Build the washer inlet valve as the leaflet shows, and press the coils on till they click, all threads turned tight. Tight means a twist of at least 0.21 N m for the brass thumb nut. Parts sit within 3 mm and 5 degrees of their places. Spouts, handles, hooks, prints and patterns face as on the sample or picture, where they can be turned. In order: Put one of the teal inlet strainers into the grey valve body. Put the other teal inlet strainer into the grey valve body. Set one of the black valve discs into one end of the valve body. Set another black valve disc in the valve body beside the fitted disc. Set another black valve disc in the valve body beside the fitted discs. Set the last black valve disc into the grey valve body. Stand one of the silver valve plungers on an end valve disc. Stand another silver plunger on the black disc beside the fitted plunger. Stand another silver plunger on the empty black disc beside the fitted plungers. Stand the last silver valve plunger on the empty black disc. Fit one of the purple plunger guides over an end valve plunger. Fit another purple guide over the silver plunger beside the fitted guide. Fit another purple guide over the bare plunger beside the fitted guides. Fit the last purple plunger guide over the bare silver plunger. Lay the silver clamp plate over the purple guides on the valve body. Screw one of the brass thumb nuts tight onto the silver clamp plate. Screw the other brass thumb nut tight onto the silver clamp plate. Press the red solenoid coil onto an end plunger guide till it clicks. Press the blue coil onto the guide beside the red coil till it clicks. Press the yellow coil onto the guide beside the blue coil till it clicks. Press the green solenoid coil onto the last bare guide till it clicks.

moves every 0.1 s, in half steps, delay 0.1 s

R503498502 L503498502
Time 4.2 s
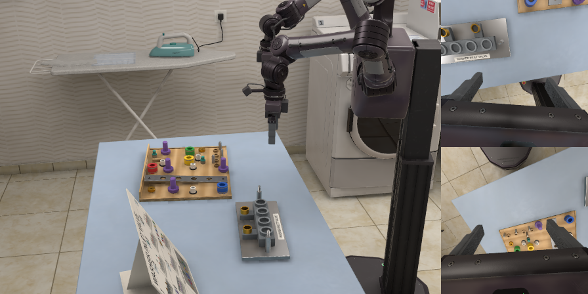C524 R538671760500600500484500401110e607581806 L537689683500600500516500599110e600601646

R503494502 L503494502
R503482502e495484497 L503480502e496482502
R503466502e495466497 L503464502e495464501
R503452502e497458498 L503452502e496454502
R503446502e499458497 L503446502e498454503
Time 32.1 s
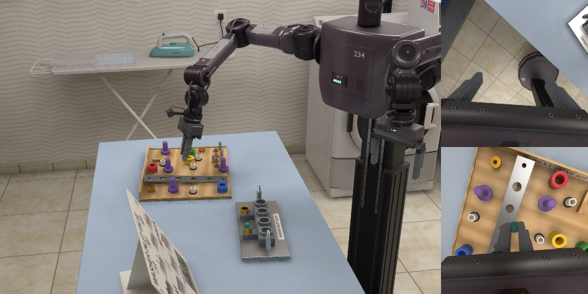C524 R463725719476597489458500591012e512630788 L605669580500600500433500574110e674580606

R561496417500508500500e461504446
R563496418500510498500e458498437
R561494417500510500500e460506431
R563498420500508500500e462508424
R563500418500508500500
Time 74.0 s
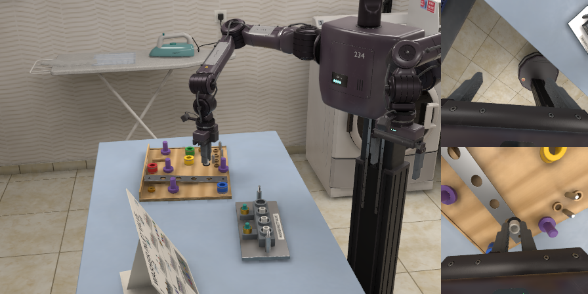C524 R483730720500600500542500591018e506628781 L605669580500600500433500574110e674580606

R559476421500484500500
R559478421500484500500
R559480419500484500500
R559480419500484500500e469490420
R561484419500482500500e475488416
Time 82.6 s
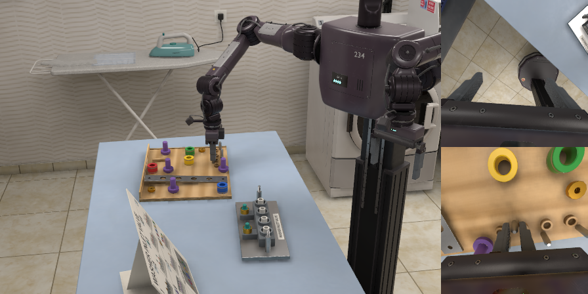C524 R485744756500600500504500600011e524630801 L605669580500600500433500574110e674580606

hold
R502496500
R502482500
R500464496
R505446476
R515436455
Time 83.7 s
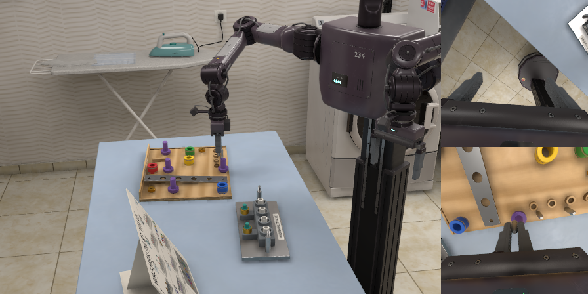C524 R492726730500600500504500600011e517629794 L605669580500600500433500574110e674580606

R532484404
R534488402e437488418
R534490404e441484408
R532492402e450486403 Le494496500
R532494402e458492401
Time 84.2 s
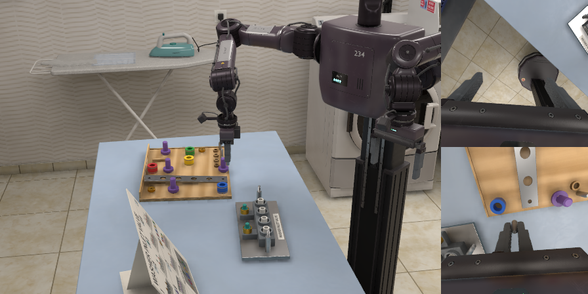C524 R501723703500600500504500600011e501626771 L605670580500600500432500574110e674580606

R532496404
R532496404
R534496404
R532498404
R532500404
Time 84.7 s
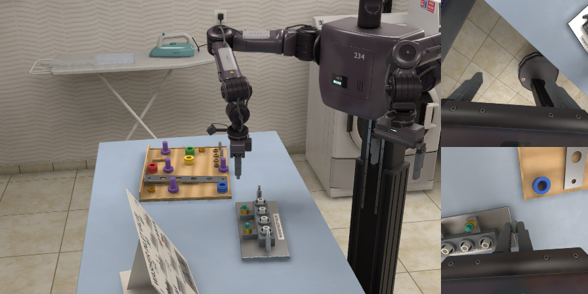C524 R509722676500600500504500600011e495626743 L605669580500600500433500574110e674581607

R532502404e506500394
R532504404
R532504404
R532504404e532494398
R530504406e538490400
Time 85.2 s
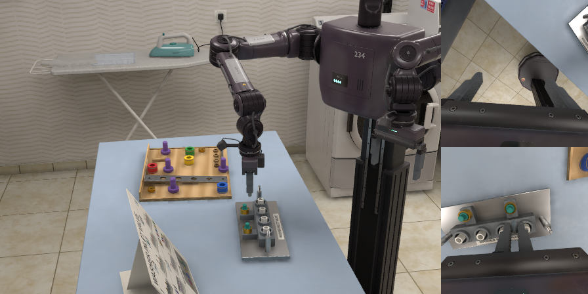C524 R518724648500600501504499600011e500627714 L605670580500600500433500574110e674580607

R530506406e546502405
R530508406
R527510411
R527510419
R519510443
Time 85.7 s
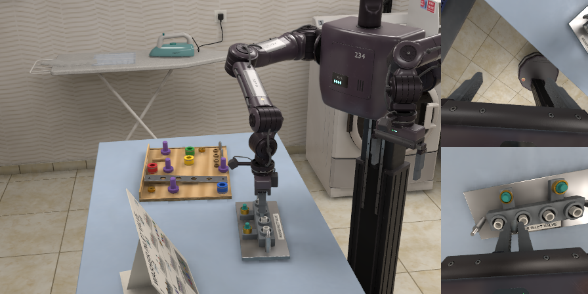C524 R526727622500600501504499600011e515629690 L605670580500600500433500574110e674580607

R512508467
R505504486
R500500498
hold
hold
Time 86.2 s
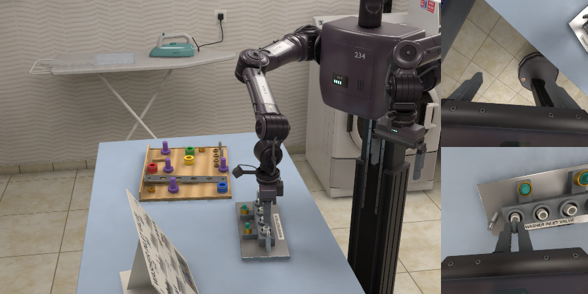C524 R527728617500600500504500600011e520631686 L605669580500600500433500574110e674580607

R502498504
hold
R500500506
R498502508
R500504508
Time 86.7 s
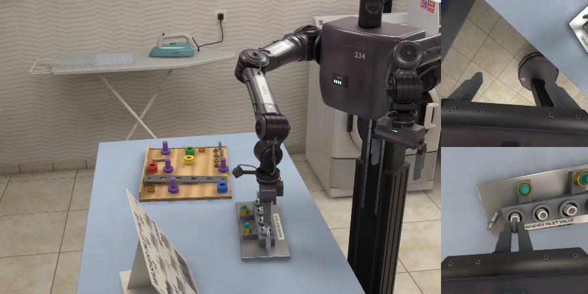C524 R527728617500600500504500600011e519631686 L606670580500600500433500574110e674580607

R500504506
R500510504
R500516504
R502518504
R500514502
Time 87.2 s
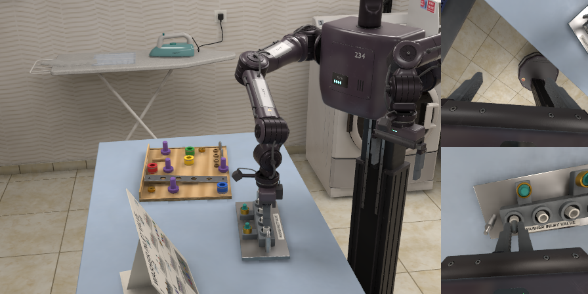C524 R527732618500600500504500600011e520633686 L605670580500600500433500574110e674580607

R500510502
hold
hold
R502502504500500500510
R502502504500500500508
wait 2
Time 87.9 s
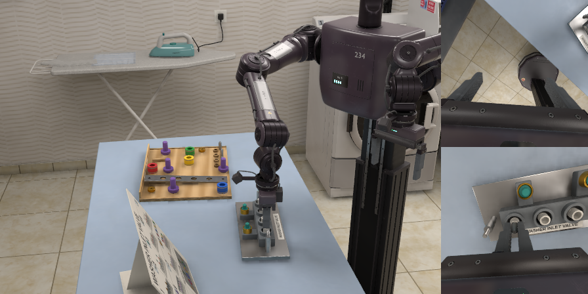C524 R527733617500600500504500600011e520634685 L605670580500600500433500574110e674580607

hold
R500498504
R500488504
R500472504
R499464514
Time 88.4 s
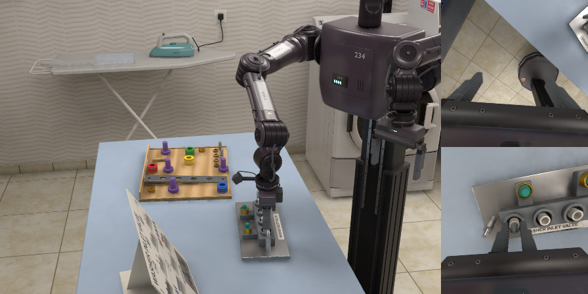C524 R527732617500600500504500600019e519633686 L605670580500600500433500574110e674580607

R494466530
R489474553500500500505
R483482581
R478488599e443482577
R478494603e447484579
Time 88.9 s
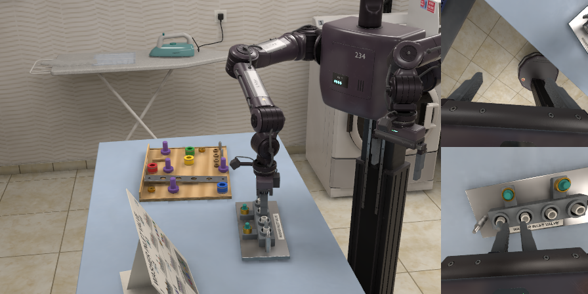C524 R524725631500600500504500600020e507627701 L605670580500600500433500574110e674580607

R480498603
R480500603
R478500603
R478502605
R478502605
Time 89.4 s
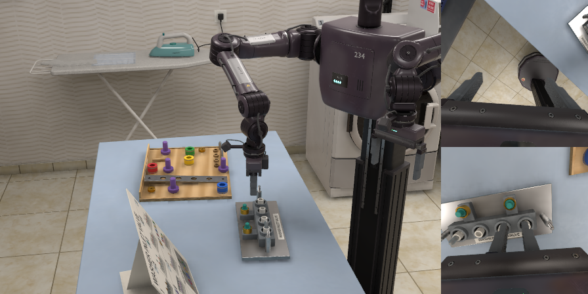C524 R518725659500600500504500600024e496626726 L605670580500600500433500574110e674580607

R478502603e488490595
R478504603
R478506603
R480506603
R480506603
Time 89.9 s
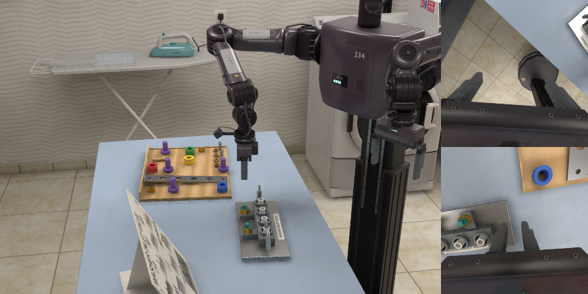C524 R512726687500600500504500600024e496625755 L605670580500600500433500574110e674580607

R478506605
R478506603
R478508601
R478508601
R480508603
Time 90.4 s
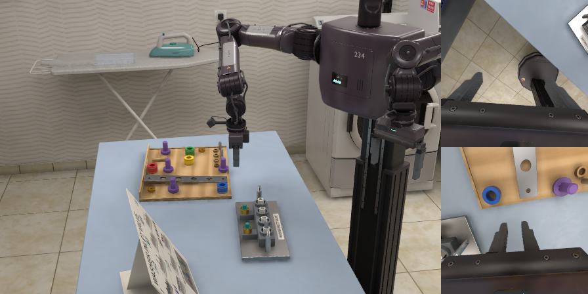C524 R505728716500600500504500600024e509628785 L605669580500600500433500574110e674580607

R482510601
R480510601
R478510603
R478512601
R478512599
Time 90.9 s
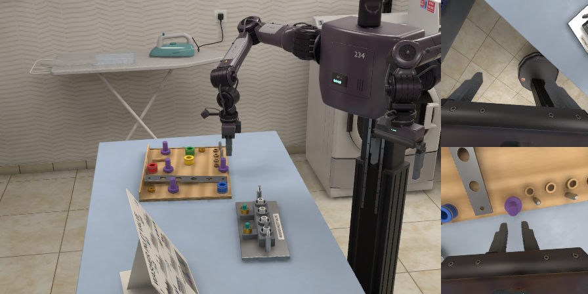C524 R499731744500600500504500600024e531631805 L605669580500600500433500574110e674580606

R480514597e558504532
R483516591e549504523
R485516575e531498514
R491514552e514498505
R496510528
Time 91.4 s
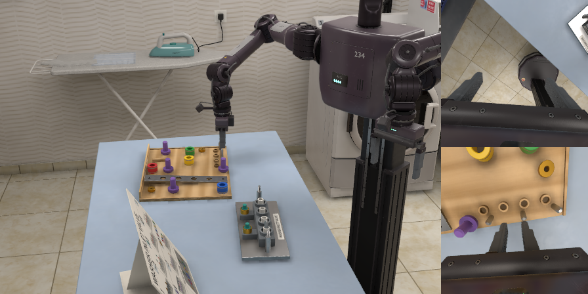C524 R494736768500600500504500600024e542631811 L605669581500600500433500574110e673580606

R499504510
hold
hold
hold
R502506498
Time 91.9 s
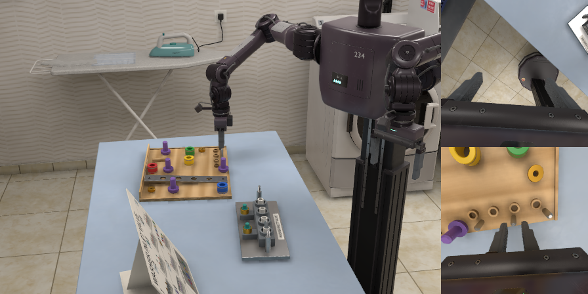C524 R493737770500600500504500600024e543630811 L605669580500600500433500574110e673580607

R502514496
R502520496
R502524498
R502522500
R504518502
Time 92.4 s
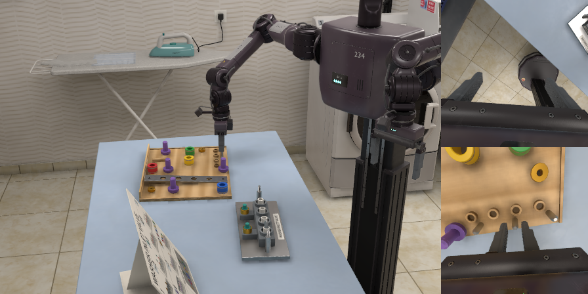C524 R493742769500600500504500600024e539630809 L605669580500600500433500574110e673580606

hold
hold
R502498500
R502500500500500500484
hold
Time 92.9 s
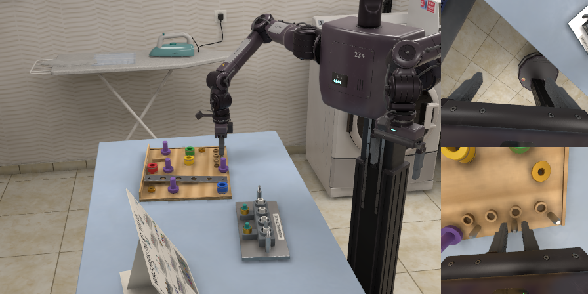C524 R494744769500600500504500600024e538630809 L605669580500600500433500574110e674580607

R502498500
hold
hold
hold
R502488500
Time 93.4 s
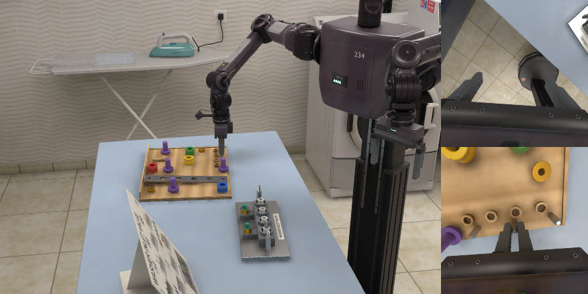C524 R494744769500600500504500600011e538630809 L605669580500600500433500574110e674580607

R502470498500500500497
R507456480500500500497e514502507
R515448451500500500497e502508500
R520448425500500500504
R523458409
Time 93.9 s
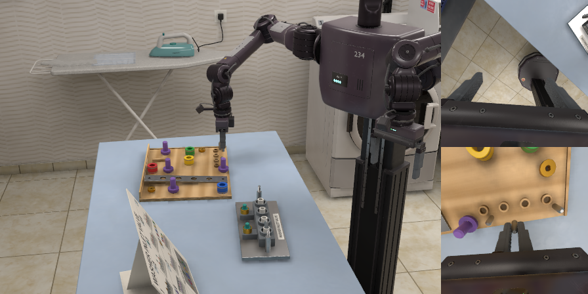C524 R496733760500600500504500600011e539631810 L605669581500600500433500574110e673580606

R526472401
R526478397
R526482397
R528486397
R528488397
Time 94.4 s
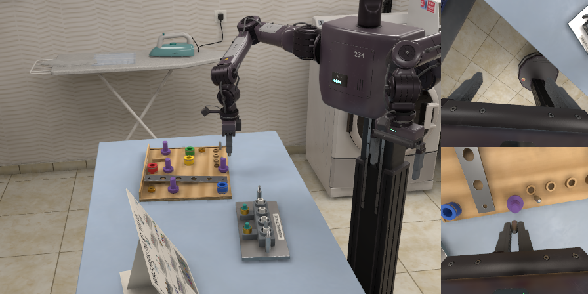C524 R502727734500600500504500600011e524630801 L605669580500600500433500574110e673580606

R528488397
R526490397
R528492397e430488390
R528494395e441486382
R526494397e453490379
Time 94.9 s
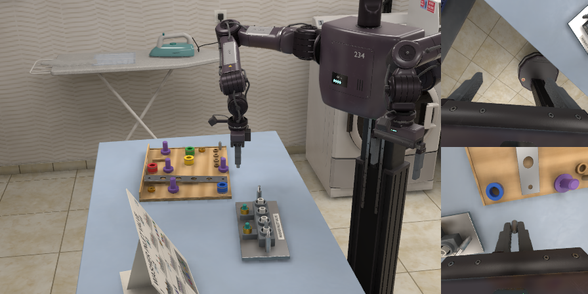C524 R510725702500600500504500600011e500627769 L605670580500600500433500574110e674580607

R528496397
R526496397
R526498397
R526500397
R528500397e505502390
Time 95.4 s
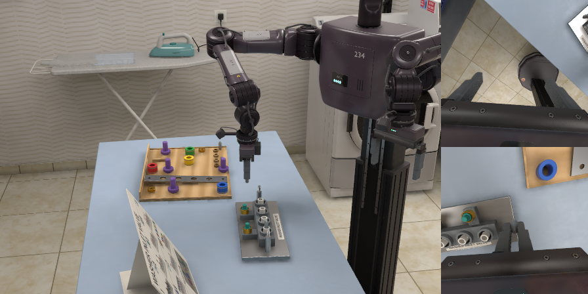C524 R517725673500600500505500600011e495627737 L605670580500600500433500574110e674580607

R526500399
R524500399
R526502399
R526504401
R524506407
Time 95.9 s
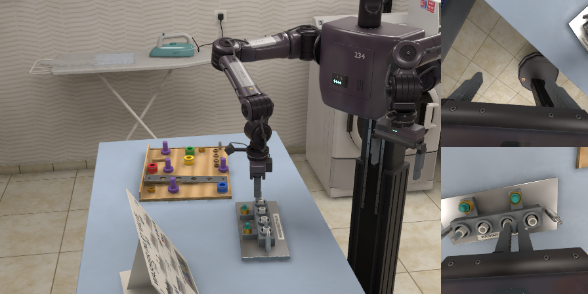C524 R524726644500600501504499600011e502629709 L605670580500600500433500574110e674580607

R521508423
R513508447
R508506472
hold
hold
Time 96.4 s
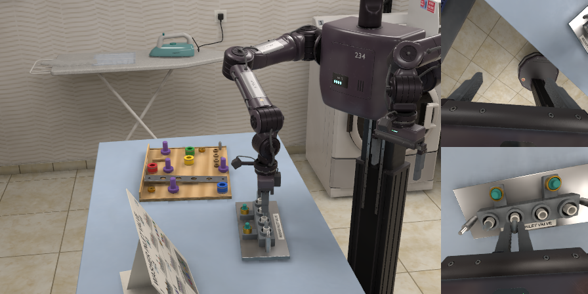C524 R527728631500600500504500600011e509632697 L605670580500600500433500574110e674580607

hold
R500498502
R500500502
R498502504
R498504506
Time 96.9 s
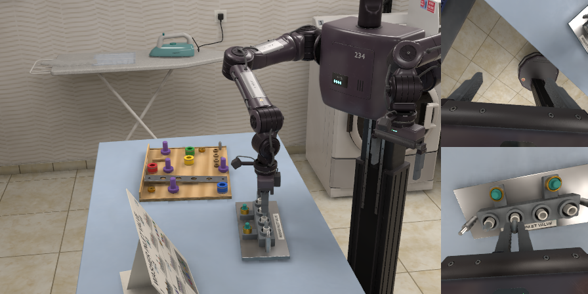C524 R527728631500600500504500600011e509632698 L605670580500600500433500574110e674580607

R498506506
R500510504
R500516504
R502518504
R502516504e507502490
